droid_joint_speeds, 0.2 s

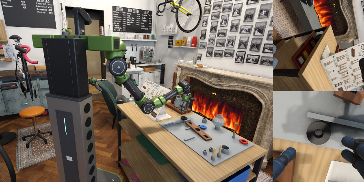R joints 52 30 89 17 -83 157, 476 -677 101, -1 1 -100, -90 43 1, 72, tips 0 -45 146, 12 44 147, -12 44 147. L joints 23 11 98 103 -86 86, 610 195 184, 57 -72 -40, -10 -54 84, 126, tips 0 75 145, 12 -74 147, -12 -74 147. Torso joints 576. Base. Camera -833 -670 657, 90 30 -31, 32 -95 2

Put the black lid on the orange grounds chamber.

[0.01, -0.06, -0.08, 0.01, 0.15, -0.04, 0.43, 0.000, 0.000, 0.000, 0.000, 0.000, 0.000, 0.000, 0.000, 0.000, 0.00, 0.00, 0.00, 0.00, 0.00, 0.00, 0.00, 0.000, 0.000, 0.000, 0.000, 0.000, 0.000, 0.000, 0.000, 0.000, 0.000, 0.000, 0.000, 0.00]
